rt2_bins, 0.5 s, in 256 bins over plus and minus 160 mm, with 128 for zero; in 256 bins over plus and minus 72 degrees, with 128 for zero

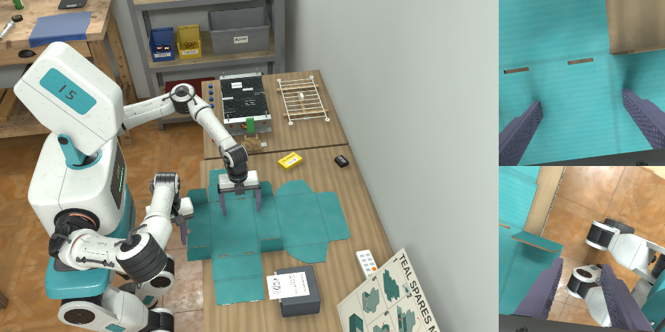R 274 -124 110, -10 -1 -100, -97 -23 10, 52. L 499 59 15, 0 0 -100, 100 -1 0, 110. Base. Camera 468 -977 1212, 5 72 -69, 99 -12 -5

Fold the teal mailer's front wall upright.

0 121 129 88 126 130 108 151 128 128 128 128 128 128 36 128 128 128
